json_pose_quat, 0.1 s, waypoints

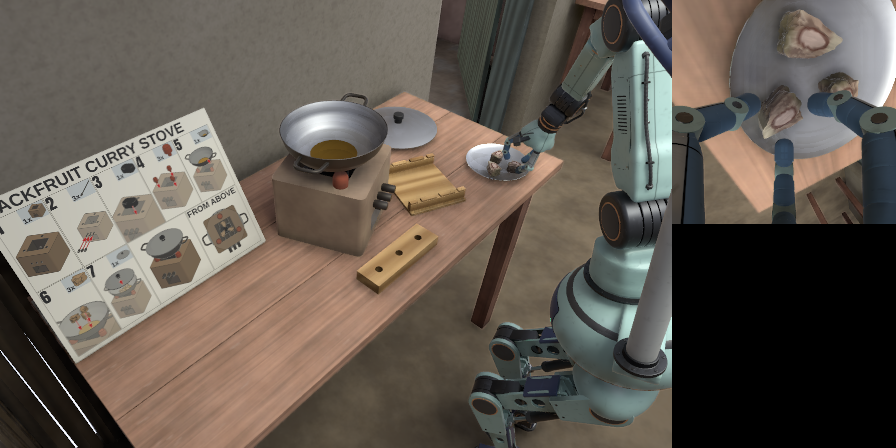R 257 -343 40, 32 -9 -94, 45 -86 24, 45, tips 0 -30 146, 26 15 146, -26 15 147. Base. Camera 117 964 899, 37 -64 -68, -87 -50 0
{"arm": {"position": [0.257, -0.343, 0.040], "rotation": [0.086, 0.954, 0.248, 0.145], "gripper": 0.045, "thumb": [0.000, -0.030, 0.146], "index": [0.026, 0.015, 0.146], "middle": [-0.026, 0.015, 0.147]}, "base": [0.000, 0.000, 0.000]}

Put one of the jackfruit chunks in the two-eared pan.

{"arm": {"position": [0.261, -0.346, 0.028], "rotation": [0.090, 0.953, 0.251, 0.146], "index": [0.026, 0.016, 0.146], "middle": [-0.027, 0.015, 0.147]}}
